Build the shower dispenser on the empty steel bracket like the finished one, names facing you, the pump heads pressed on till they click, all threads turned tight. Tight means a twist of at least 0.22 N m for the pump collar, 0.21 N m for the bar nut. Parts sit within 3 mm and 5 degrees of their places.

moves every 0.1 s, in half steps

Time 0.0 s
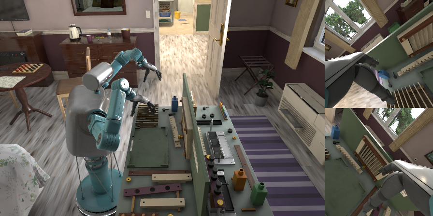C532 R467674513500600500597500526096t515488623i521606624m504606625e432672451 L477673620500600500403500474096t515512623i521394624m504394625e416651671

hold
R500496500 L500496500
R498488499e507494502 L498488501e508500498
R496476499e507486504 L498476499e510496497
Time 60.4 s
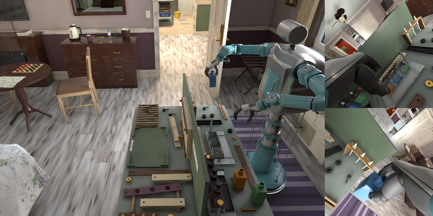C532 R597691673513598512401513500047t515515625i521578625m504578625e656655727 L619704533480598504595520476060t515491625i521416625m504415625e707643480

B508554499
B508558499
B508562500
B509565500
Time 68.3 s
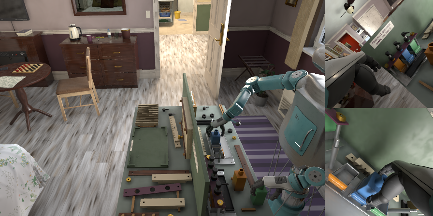C532 R583739541499600502400499500070t515504625i521589626m504589625e653675596 L601704399480598505595521475060t515491625i521416625m504415625e688643346

R502448496
R507434469e480478498
R514436436
R519452404500500498500
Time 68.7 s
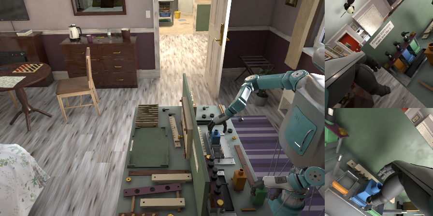C532 R584727534499600502400499500070t515504625i521589626m504589625e649671595 L601704400480598505595521475060t515491625i521416625m504415625e688643346

R521470386498502498500
R523482379
R525488377e445526409
R527494377500502500500e451522400
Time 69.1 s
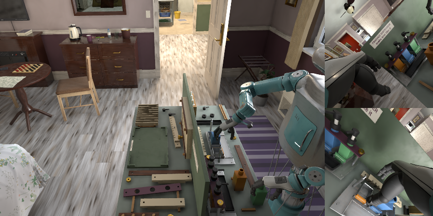C532 R589722509500600501400500501070t515504625i521589626m504589625e638677578 L601704399480598505595520475060t515491625i521416625m504415625e688643346

R525498377e460522393
R525502377498502500500e469522388
R525508379e477520386
R525514379e487516385
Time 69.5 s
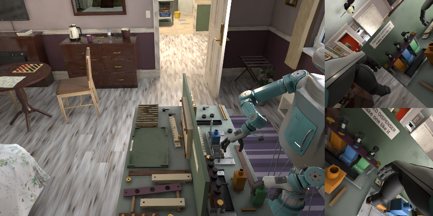C532 R594722486500600500400500503070t515504625i521589626m504589625e631682555 L601704399480598505595520475060t515491625i521416625m504415625e688643346

R523516381498502500500e497512386
R520516396e505508399
R518514416e503496421
R511516449e498490452
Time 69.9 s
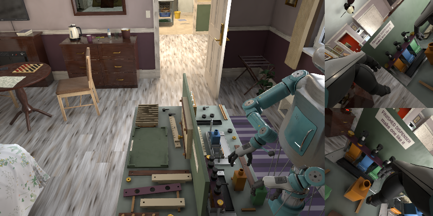C532 R599726461500600500400500504070t515504625i521589626m504589625e631683533 L601704399480598505595521475060t515491625i521416625m504415625e688643346

R506518475e496490478
R501516494
R500510500
hold
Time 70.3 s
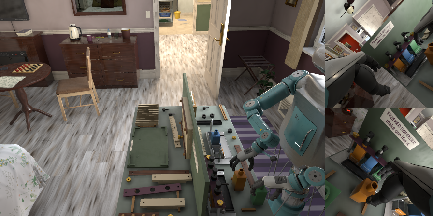C532 R600729458500600499400500504070t515504625i521589626m504589625e630682530 L601704399480598505595521475060t515491625i521416625m504415625e688643346

R500502500
hold
hold
R500514500500494500500
R500530500502486500500
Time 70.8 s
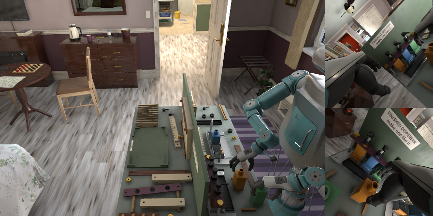C532 R600730457500600499400500502070t515504625i521589626m504589625e631682531 L601704399480598505595521475060t515491625i521416625m504415625e688643346

R500542500502488500500
R500544498500492500500
R500538500
R500524500
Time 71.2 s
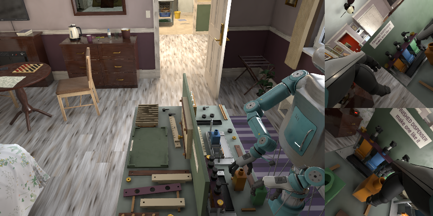C532 R600739457500600500400500495070t515504625i521589626m504589625e632685532 L601704399480598505595521475060t515491625i521416625m504415625e688643346

R500512500
R502508500
hold
hold
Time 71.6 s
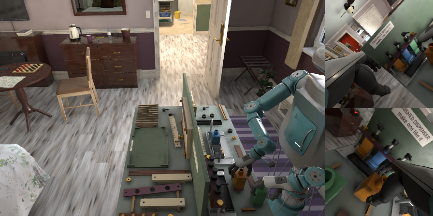C532 R600741458500600500400500496070t515504625i521589626m504589625e633686532 L601704399480598505595521475060t515491625i521416625m504415625e688643346

hold
Rt500504500i500496500m500495500
hold
Ri500496500m500495500
Rt500503500i500496500m500495500
